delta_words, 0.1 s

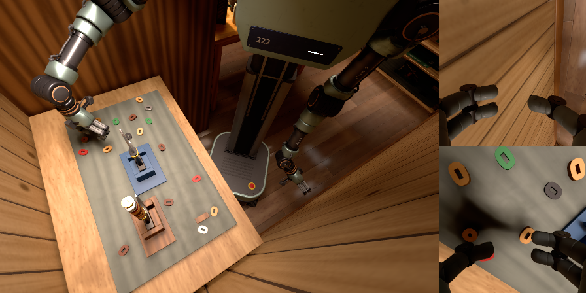R -411 705 421, 9 100 0, 97 -9 -23, 42, tips 0 -30 129, 12 29 131, -12 28 131. L 519 993 331, 64 69 -34, -14 54 83, 33, tips 0 26 130, 12 -24 131, -12 -24 131. Base. Camera 1547, 8 87 49, 100 -9 0

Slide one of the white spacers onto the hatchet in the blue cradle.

R left 8 away 5 cw 6 close 1t500500500i500500500m500500500 L right 0 close 1t500500500i500500500m500500500 B500500500
